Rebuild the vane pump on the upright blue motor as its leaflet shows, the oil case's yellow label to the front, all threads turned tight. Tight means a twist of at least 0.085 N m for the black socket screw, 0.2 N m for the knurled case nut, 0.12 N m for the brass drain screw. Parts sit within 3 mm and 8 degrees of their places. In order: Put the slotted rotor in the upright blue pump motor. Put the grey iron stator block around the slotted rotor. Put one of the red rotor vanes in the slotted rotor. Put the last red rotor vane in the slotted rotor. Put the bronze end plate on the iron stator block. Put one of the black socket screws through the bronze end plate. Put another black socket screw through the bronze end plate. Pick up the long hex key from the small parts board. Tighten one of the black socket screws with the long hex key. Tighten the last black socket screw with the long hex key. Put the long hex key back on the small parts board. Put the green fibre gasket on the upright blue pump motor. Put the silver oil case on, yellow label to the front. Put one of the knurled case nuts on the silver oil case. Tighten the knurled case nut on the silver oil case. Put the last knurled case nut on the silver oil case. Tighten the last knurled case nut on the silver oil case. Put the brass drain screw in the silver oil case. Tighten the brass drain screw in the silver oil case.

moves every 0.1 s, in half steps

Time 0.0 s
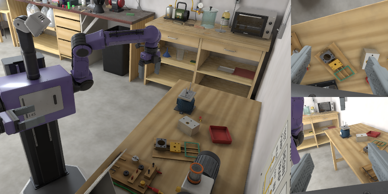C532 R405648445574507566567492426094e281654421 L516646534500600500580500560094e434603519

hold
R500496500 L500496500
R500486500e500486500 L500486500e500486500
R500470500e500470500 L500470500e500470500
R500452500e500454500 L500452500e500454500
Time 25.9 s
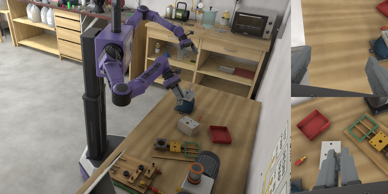C532 R565677534555572458439500421011e485650490 L603669669550564442424500434094e506613743

R559458622499458498500e591518546
R557466626500456497500
R555476630502456499500
R552482632502454499500
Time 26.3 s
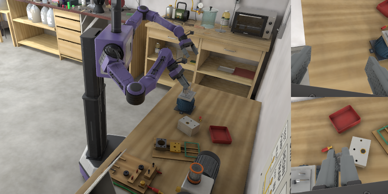C532 R574671552563572471458500409011e501653499 L603669669550564442424500434094e505613743

R546490634500454500500
R543494634500454500500e563526568
R538498627502458499500e554526567
R534502615502462499500e545528564
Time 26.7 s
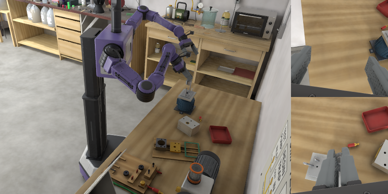C532 R583669578568572490487499401011e513656511 L603669669550564442424500434094e506613743

R526516589502470499500e528528549
R518534562502478499500e512530531
R510554533e493536511
R504568512e482540503
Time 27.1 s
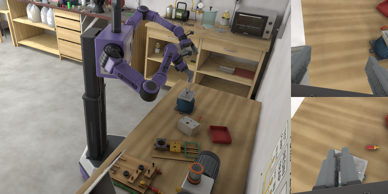C532 R587672591569572501501499400011e517660518 L603669669550564442424500434094e505613743

R500578500
R499578498
R497568500
R499552498
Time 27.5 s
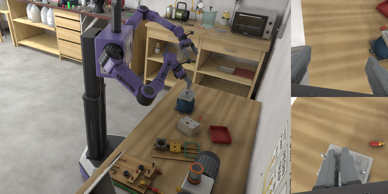C532 R588687592570572501502500400011e513667518 L603669669550564442424500435094e506613743

R499530498
R499512498
hold
hold
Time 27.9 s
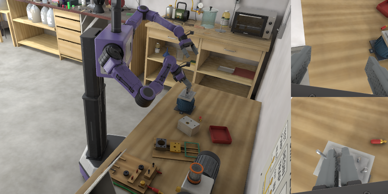C532 R587691591570572502502500400011e512669517 L603669669550564442424500435094e506613743

hold
R500500500
R498502501500498500500
R497506500
R496508501
R497508500
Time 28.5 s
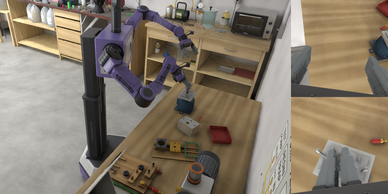C532 R587692591569572502503500400011e511669517 L603669669550564442424500435094e506613743

R498508501
R498510501
R498512501
R500512500
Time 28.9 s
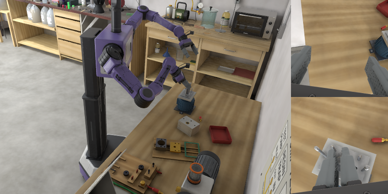C532 R587693592570572502503500400011e511670517 L603669669550564442424500435094e506613743

R500512500
R500512500
R499512498
R499510498
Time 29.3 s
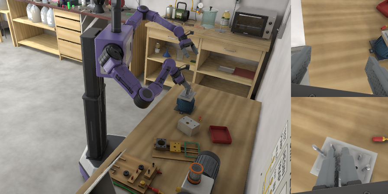C532 R587696592570572502503500400011e510671517 L603669669550564442424500435094e506613743

hold
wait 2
R500500500500500500500
hold
hold
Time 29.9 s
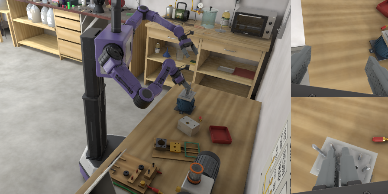C532 R587696592570571502503500400011e510671517 L603669669550564442424500435094e506613743

hold
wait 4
R500500500500500500511
hold
hold
